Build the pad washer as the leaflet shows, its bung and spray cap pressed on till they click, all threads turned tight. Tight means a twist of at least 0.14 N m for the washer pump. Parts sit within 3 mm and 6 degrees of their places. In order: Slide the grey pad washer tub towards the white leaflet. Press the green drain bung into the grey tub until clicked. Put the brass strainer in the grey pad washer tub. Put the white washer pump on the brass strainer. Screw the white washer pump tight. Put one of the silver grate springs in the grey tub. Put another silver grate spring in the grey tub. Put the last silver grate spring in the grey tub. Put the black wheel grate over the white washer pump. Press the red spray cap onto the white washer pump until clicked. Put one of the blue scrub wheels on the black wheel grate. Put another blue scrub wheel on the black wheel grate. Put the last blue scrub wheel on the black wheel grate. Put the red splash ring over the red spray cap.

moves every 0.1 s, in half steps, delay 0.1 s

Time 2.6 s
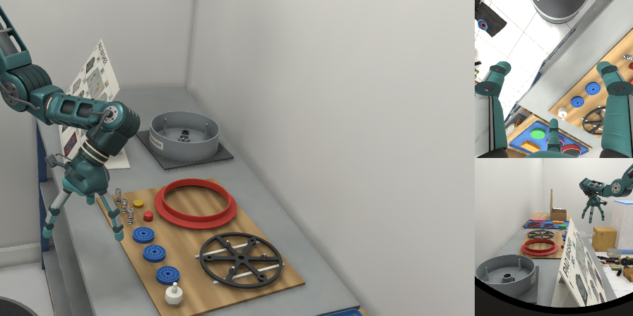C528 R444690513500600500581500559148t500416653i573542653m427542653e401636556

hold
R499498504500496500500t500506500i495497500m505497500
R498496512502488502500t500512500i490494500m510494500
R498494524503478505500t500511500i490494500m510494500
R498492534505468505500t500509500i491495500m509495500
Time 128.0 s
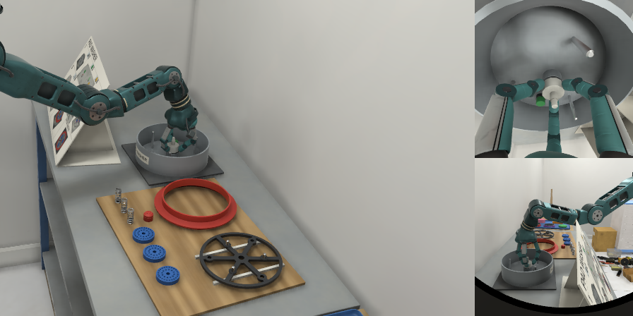C528 R479717659487597520406482530033t500474652i521512652m479512652e424665605

R496500498500608500500
R496500500498606500500
R496500500498598502500
R498500500500588502500
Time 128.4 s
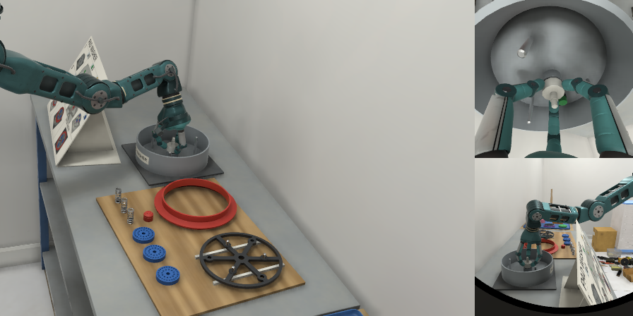C528 R479717659505597523455482588033t500474652i521512652m479512652e425656612

R498498498500560500500
R498498498500524500500t500508497i492495496m510494495
hold
Rt500509497i490494496m511493495
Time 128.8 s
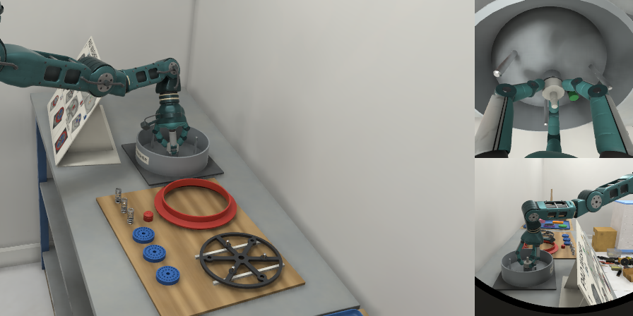C528 R479717659511597520480482596033t500474652i521512652m479512652e427649615

R500498498500500500500t500511496i488493495m513492494
Rm513492494
Rm513492494
Rm513492494
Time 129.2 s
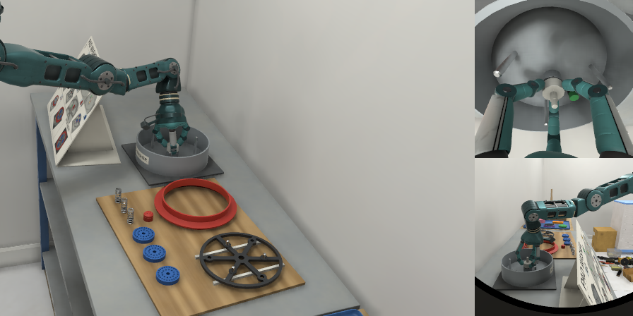C528 R479717659511597520481483597033t500474652i521512652m479512652e427648615

hold
Rt500505498i494497497m507496497
R500500498500494500500t500499500i499500500m501500500
R500500498500492500500i501500500m499500500
R500500498502494500500t500498500i501501500m499501500
R500500500502472500500t500498500i502501500m499501500
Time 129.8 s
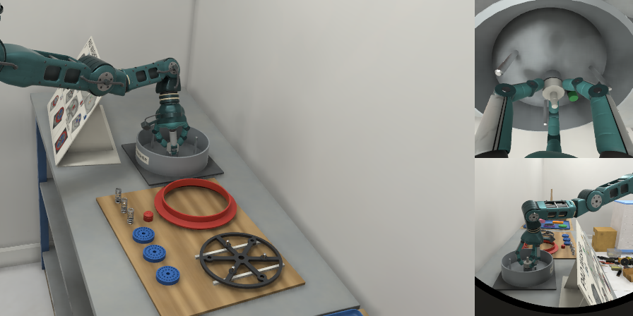C528 R479717659511597520477482596037t500472652i522513652m477513653e426650614

R502500500502432500500t500497500i502501500m499501500
R504500500502404500500t500499500m499501499
R504498500500394500500
R504498500500392500500i502501500m498501500
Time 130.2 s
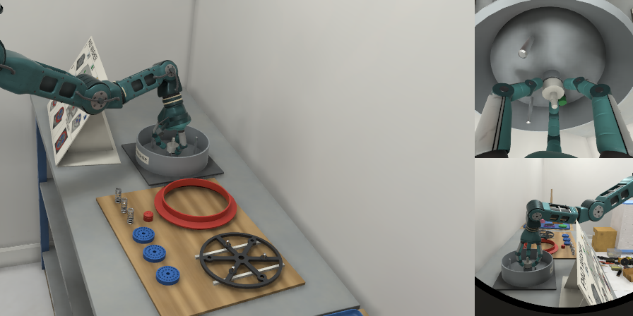C528 R479717659495597523425482563040t500470652i524514652m476514652e424662608

R504500500502392500500
R504500500502394500500i502501500
R502500502500394498500t500499500
R502500502502396498500
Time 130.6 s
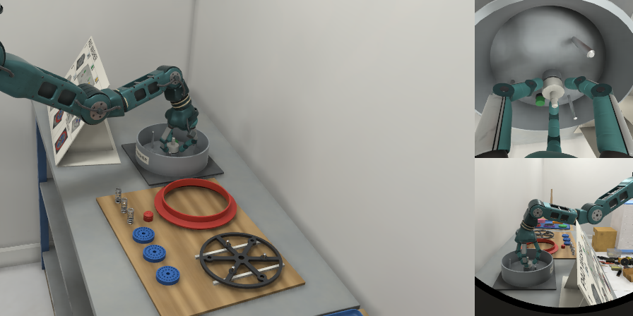C528 R479717659480597513402481489043t500470652i526515652m474515653e427664604

R502500502502404500500
R502500502500432500500
R502500502500468498500
R500500498
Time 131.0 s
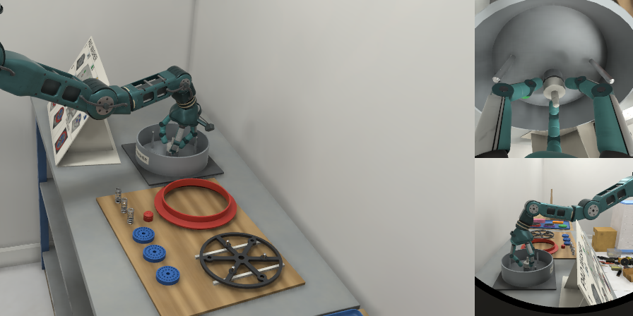C528 R480717659477597502420482442043t500470652i526515652m474515653e430660604

hold
hold
R500500500500504502500t500504500i496498500m504497500
R500500500500506502500
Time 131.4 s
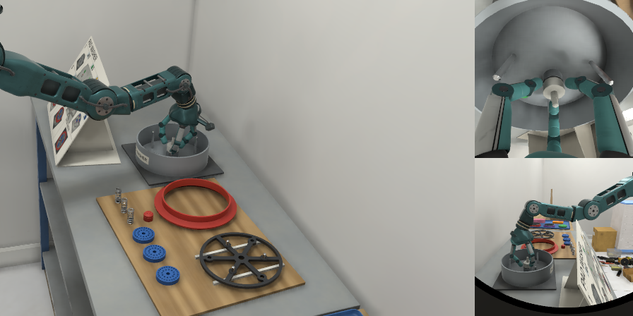C528 R480717659476597502420482443042t500470652i526515652m475515653e430660604

R500500500502508500500t500504500i496498500m505497500
R498500498500514500500t500504500i496498500m504498500
R498500498500546500500t500504500i500500499m501500500
R498502498498582500500t500503499i495497498m505497498
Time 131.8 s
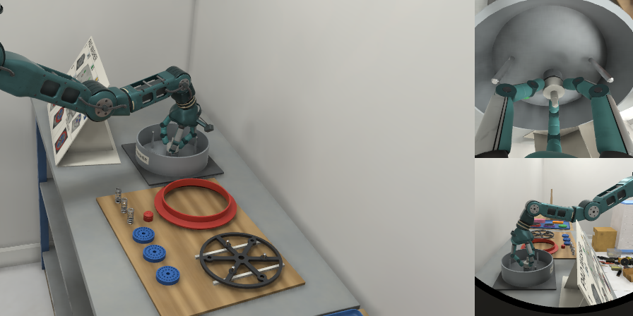C528 R480717659477597507411482458035t500474653i523513653m478513653e429662603

R498502496498600500500t500507497i490494496m510494495
R496502496500606500500t500511495i486492494m515491493
R496500498500608500500m514492493
R496500498498608502500
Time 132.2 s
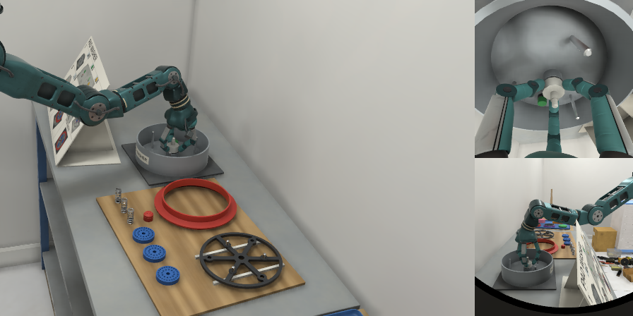C528 R479717659489597521408482534033t500474652i521512652m479512652e424665605

R496500498498608502500i488493495
R494500500500606502500
R494500500500596500500
R496500500498584502500
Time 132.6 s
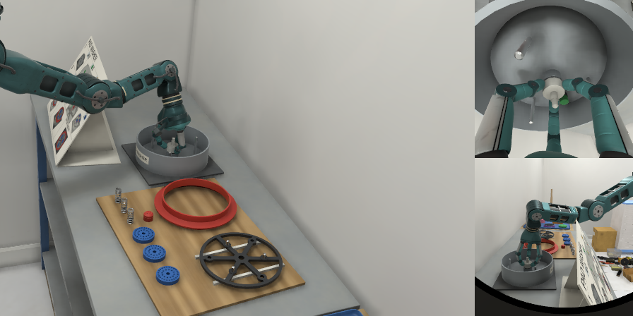C528 R479717659507597523459482589033t500474652i521512652m479512652e425657611

R496500500500552502500
R498500500500518500500t500508497i490494496m511493495
Rt500509496i489493495m512492494
R498500498t500510496i488493495m513492494
